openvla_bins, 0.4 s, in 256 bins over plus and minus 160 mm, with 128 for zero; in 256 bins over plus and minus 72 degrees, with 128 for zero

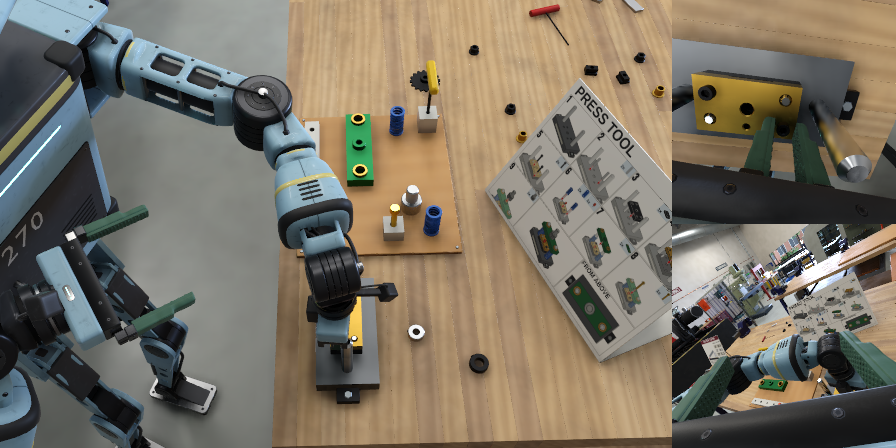R -206 39 770, 83 -41 38, 51 84 -20, 110. L 3 194 1131, 4 58 82, -9 82 -57, 20. Base. Camera 1102, -3 -57 -82

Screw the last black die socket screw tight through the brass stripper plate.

128 128 128 128 128 128 255 128 128 128 125 79 60 46 128 128 128
